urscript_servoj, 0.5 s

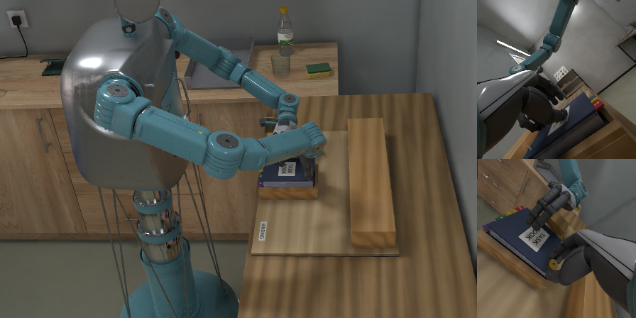R joints 74 20 -90 65 108 -53 -59, 508 -40 932, 0 0 -100, -1 100 0, 24, tips 13 26 124, 24 65 126, 6 65 125. L joints 41 30 -62 76 140 -50 -102, 421 7 941, -1 -71 -71, 0 71 -71, 20, tips 15 -30 124, 24 -65 126, 6 -65 125. Torso joints 400. Base. Camera 599 -1634 2138, -15 80 -58, 99 11 -10
servoj([1.2881, 0.3530, -1.5682, 1.1269, 1.8836, -0.9174, -1.0253]) # right
rq_move(192) # right
set_thumb([0.013, 0.026, 0.124]) # right
set_index([0.024, 0.065, 0.126]) # right
set_middle([0.006, 0.065, 0.125]) # right
servoj([0.7154, 0.5286, -1.0875, 1.3185, 2.4365, -0.8791, -1.7726]) # left
rq_move(202) # left
set_thumb([0.015, -0.030, 0.124]) # left
set_index([0.024, -0.065, 0.126]) # left
set_middle([0.006, -0.065, 0.125]) # left
set_torso([0.400])
set_base([0.000, 0.000, 0.0000])

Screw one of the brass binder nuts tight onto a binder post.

servoj([1.2790, 0.2188, -1.4987, 0.8630, 1.9681, -1.1791, -1.4304]) # right
rq_move(243) # right
set_thumb([0.016, 0.044, 0.121]) # right
set_index([0.023, 0.055, 0.124]) # right
set_middle([0.006, 0.058, 0.123]) # right
servoj([0.7110, 0.5236, -1.0891, 1.3025, 2.4334, -0.8830, -1.7821]) # left
rq_move(156) # left
set_thumb([0.015, -0.013, 0.126]) # left
set_index([0.023, -0.065, 0.126]) # left
set_middle([0.006, -0.064, 0.125]) # left
set_base([0.000, 0.000, 0.0002])
